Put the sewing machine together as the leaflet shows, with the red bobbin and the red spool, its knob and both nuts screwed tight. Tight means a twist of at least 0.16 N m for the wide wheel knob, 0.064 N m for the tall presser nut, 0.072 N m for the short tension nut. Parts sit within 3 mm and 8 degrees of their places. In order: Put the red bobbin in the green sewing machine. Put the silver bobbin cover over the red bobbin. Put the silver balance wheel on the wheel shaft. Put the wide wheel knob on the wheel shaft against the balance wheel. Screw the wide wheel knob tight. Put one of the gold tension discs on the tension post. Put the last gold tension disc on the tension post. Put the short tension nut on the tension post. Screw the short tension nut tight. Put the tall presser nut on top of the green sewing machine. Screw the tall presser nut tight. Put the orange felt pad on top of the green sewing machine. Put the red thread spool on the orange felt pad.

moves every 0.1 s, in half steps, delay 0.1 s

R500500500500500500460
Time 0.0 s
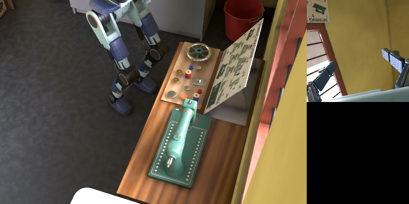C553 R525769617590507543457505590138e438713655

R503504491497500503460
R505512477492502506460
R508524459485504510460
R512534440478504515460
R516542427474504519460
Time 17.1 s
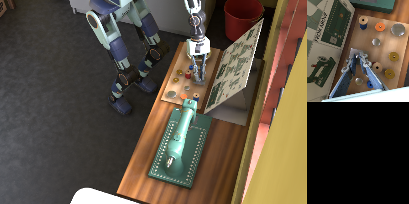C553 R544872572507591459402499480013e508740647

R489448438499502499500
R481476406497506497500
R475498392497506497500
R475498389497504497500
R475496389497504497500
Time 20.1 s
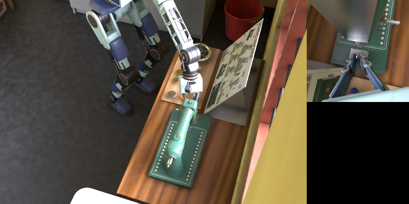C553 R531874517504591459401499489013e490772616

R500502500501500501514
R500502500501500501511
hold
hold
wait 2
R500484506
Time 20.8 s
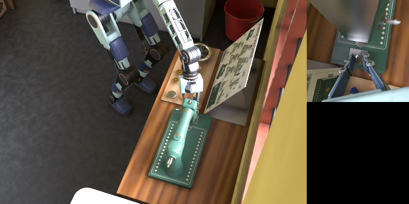C553 R531874517503591459401499489024e490773616

R499466513500500500523
R501450528500496500500
R503448549504492501500
R510462575509486505500
R515484596513480507500
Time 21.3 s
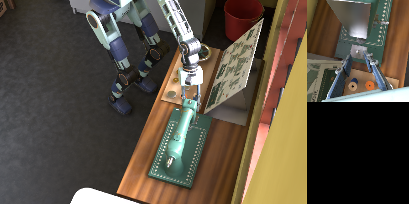C553 R531865523505591460401499486045e489760619

R518496604513478507500
R516496606513478507500
R519496608514476508500
R518496607516476507500
R516496606516476507500
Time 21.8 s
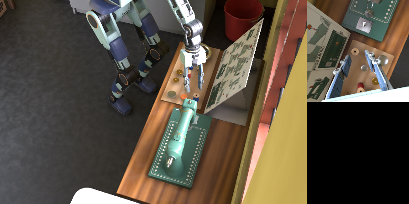C553 R536862551506595470406495466047e489744628

R518496607514476508500
R518496607516476509500e495472520
R518496607514478508500e494476519
R516494603516478507500e496478521
R518494607516476507500e502480521
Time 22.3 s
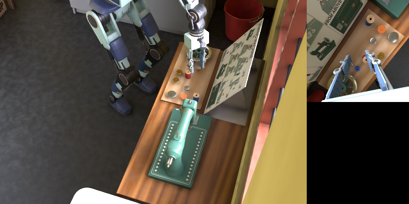C553 R540861579505599483416495446047e487734635

R519494605514476508500e505482521
R516496606514476508500
R516502600513478507500
R514508584512482505500
R507520551509490503500
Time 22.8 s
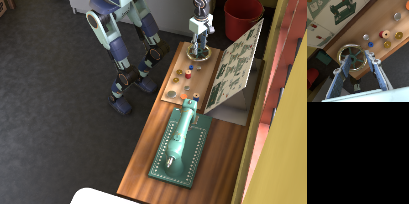C553 R545859608500600496431497428047e489729642

R504530523504496501500
R500522503
R500508500
hold
R500500500
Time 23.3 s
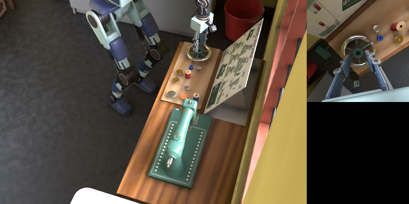C553 R546864615499600499434499425047e492731642

R501502499
R501514499500498500500
R500528497
R500530497
R501522499
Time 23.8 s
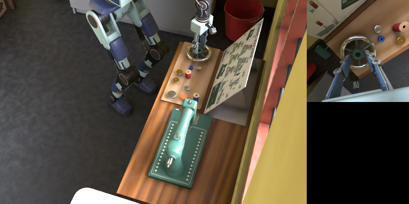C553 R546868614499600500435499424047e493733640

R500512500
hold
hold
R500498500500500500475
hold
R500500500
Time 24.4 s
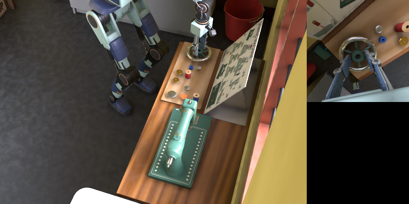C553 R546870614499600500435499424047e494734639

hold
hold
hold
hold
hold
R500484500
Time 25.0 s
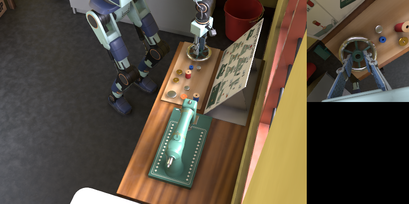C553 R546870614499600500435499424035e494734639

R500464500501500499500
R499438504507502498500
R495428512514506500500
R492444514524508501500
R488466522533510500500
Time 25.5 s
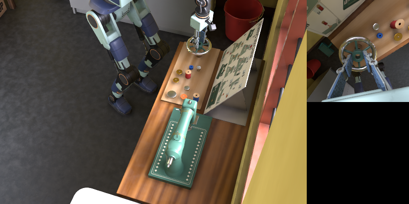C553 R545858616499600507433505426035e489730641

R487480523537512499500
R487480523537512499500
R487480523535512500500
R487480523535512500500e473534458
R488480524537512499500
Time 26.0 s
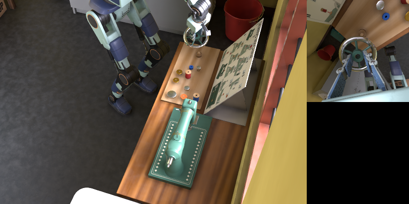C553 R541853622501592539425527439035e481735631

R487482523537512499500
R488482524535512500500
R490482526537512502500
R491482527537510502500
R492484529537510499500
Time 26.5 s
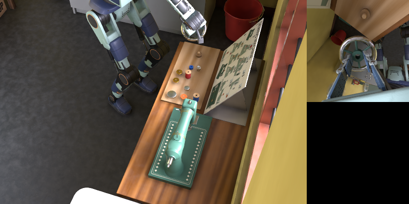C553 R538848630508571570419546463035e474747620

R495486528535512500500
R495484528537512502500
R497484527535512500500
R497486530537512499500
R497486530538512500500
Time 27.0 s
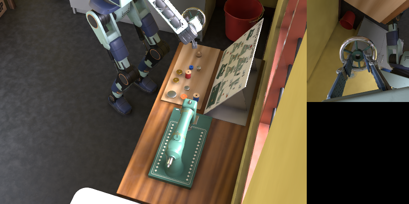C553 R537845637516548586416553486035e470755615

R497486530538512500500
R497484530537512499500
R497484530535510500500
R497486527535510500500
R498488523533510500500
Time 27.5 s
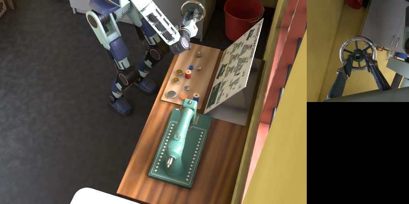C553 R536842646527513595416552516035e464770609

R499490518525508499500
R499492513517504499500
R499494507508502500500
hold
hold
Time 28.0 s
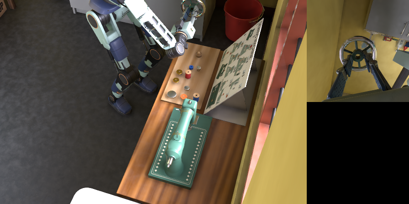C553 R536840649531501595417550527035e461774608

hold
R499498501503500500500
B501498500
R500498500 B501497500
B502495500
B503493500
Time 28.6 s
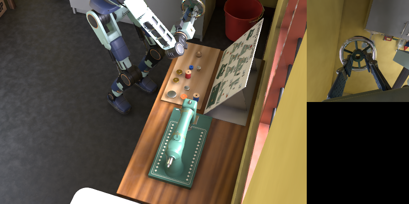C553 R536840648531500595417549527035e461775606

B503491500
B504490500
R499498501501500499500 B505489500
B505487500
B506485500
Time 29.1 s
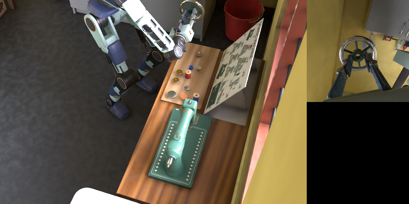C553 R534840643531500595417549527035e460775602

B507483501
B507481501
B507480500
B508479500
B509477500
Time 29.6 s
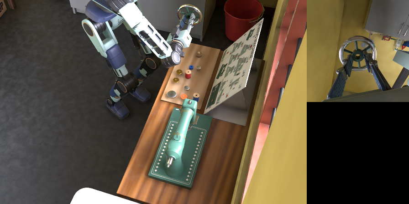C553 R531840634531500595417550527035e456775593

B510476500
R499496499 B510475500
B511473501
B511472501
B512471500
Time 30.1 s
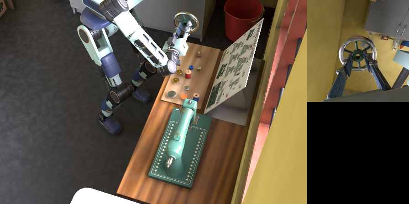C553 R526840620531500595417550527035e451775579

B512470500
B512469500
B512467501
B513466501
B514465500
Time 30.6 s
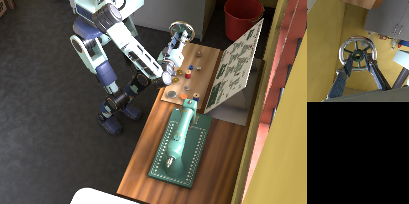C553 R520840603531500595417550527035e446775562

B515464500
B515463501
B515463501
B515462500
B515461500
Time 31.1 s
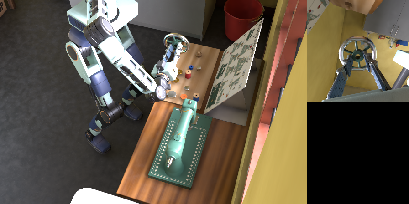C553 R513840582531500595417550526035e437775538

B515461501
B515461501
B516460500
B516459500
B516459501
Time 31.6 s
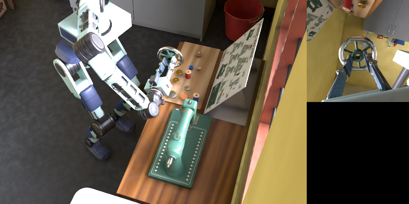C553 R506840562530500595417550526035e431775521

B516459501
B516459500
B516460500
B516459501
B516459501
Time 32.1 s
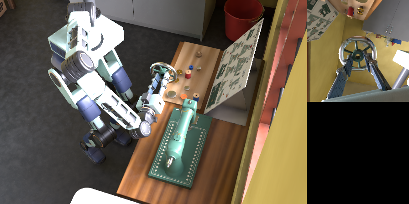C553 R498840540530500595417550526035e424775498

B517459500
B517459500
B516460501
B515460501
B515460500
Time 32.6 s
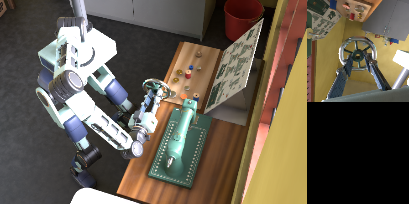C553 R490840517530500595417550526035e416775475

B515461500
B515462501
B515462501
B515463500
B515463500
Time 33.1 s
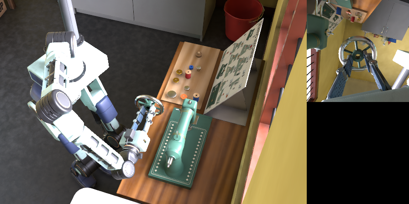C553 R483840496530500595417550526035e409775454

B514464501
B514465501
B513467500
B513467500
B512469500
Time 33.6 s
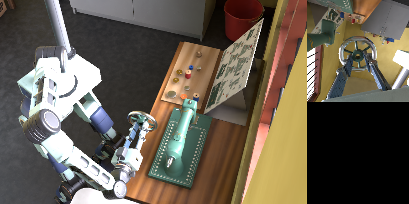C553 R476840476530500595417550526035e402775434

B512469501
B512470501
B511472500
B511474500
B510475500
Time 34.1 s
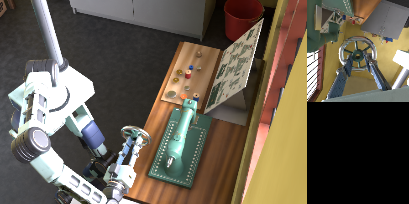C553 R470840458530500596417550526035e396775415

B509476500
B509477500
B508479501
B508480501
B507482500
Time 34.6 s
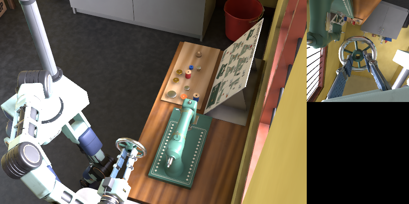C553 R466840447529500596417550525035e392775404

B507483500
B506485500
B505487500
B504488500
B504490500
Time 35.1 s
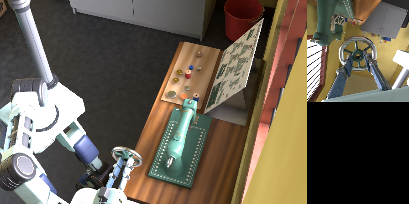C553 R463840438529500596417550525035e389775395

B504491500
B503493500
B502495500
B501497500
hold
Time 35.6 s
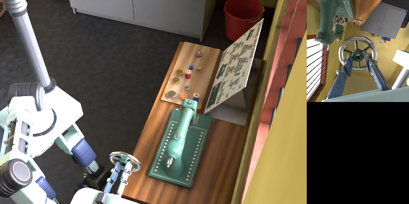C553 R462840433529500596417550525035e388775391

hold
R503498500
R515498495
R534500488
R559502481
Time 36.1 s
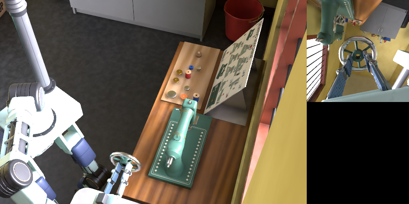C553 R464840432529500596417550525035e390776391

R580502476501502499500
R592502471
R598502468
R594502473
R581500483501504499500
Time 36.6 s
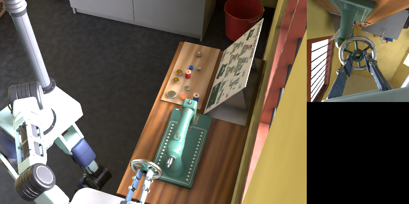C553 R484841425529500596417550525035e405786393

R562498489
R545498496
R523498499
hold
hold
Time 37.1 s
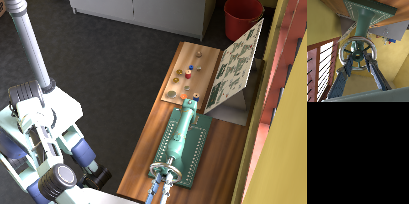C553 R500842423530500595417550526035e417794397

hold
R505498513
R508498524
R509496525
R506496520
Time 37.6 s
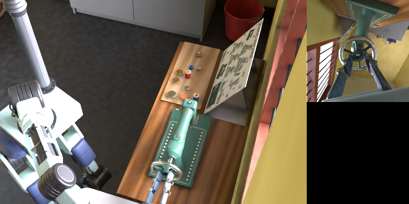C553 R500842425531500595418550527035e417793397

R506496514
R503496511
hold
R499498501
hold
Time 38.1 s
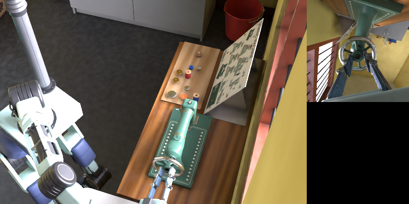C553 R502842429531500595418550527035e417792397

hold
R505498515
R509498528500498500500
R509496528
R506496520
R503498511
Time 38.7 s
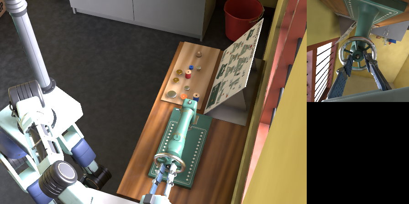C553 R503842433530501595417550526035e418790398

hold
hold
R499498501500500500514
R499498501500500500512
hold
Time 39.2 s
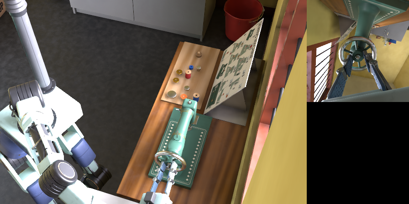C553 R504842434530501595417550526042e418790398

hold
hold
hold
R495502482
R485502467499500501505
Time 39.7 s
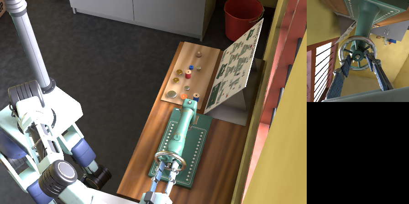C553 R503842433530501595417550526047e418790398

R458500469493500502500
R432500485483498503500
R411500507475496504500e433410484
R402502532469496504500e426388494
R408504551466496507500e438378511
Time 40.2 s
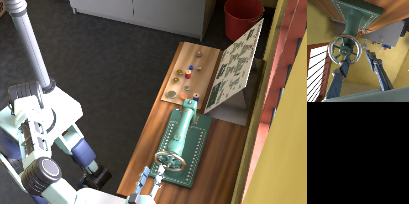C553 R484842432529518594416551516052e404773394

R423506568462494508500e457378528
R451508585462492508500
R479508598462492508500
R504510605465494508500
R518510607466494507500
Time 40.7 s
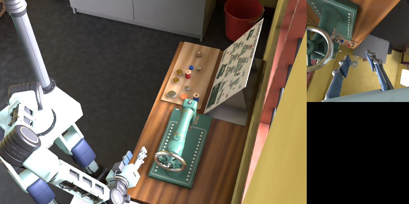C553 R474845456522550584412547495052e401744406

R526510607468494505500
R528508608468494505500
R525508608469496507500
R526508607469496507500
R528510605468496505500
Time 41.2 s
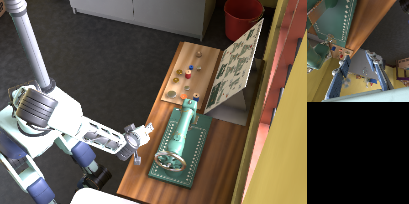C553 R480847482516572568410539480052e412731422

R528510605468496505500
R523508604470498505500
R526508601470498505500e546478614
R529510604468496505500e546490614
R535512604468496505500e548502619
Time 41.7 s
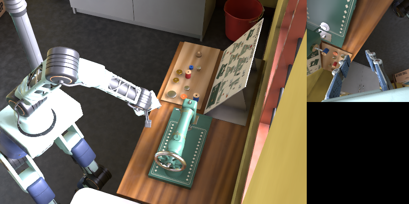C553 R488850510509589544409526467052e428721452

R539516599469496504500e545514622
R544520593469496504500e544526626
R550522593468496505500e543542630
R555526590468498505500
R554530583469498504500
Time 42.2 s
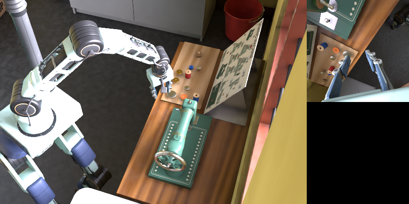C553 R500855536502599516410509457052e441727486

R551532575473496502500
R533536550483498501500
R516542523492500500500
R504528504
R500512500
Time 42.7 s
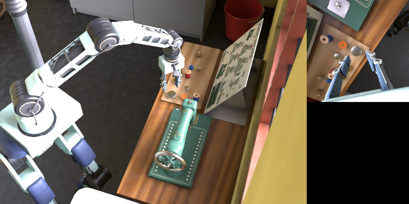C553 R510864550499600498411499455052e449745509

hold
hold
R503516500
R506532500
R507544498
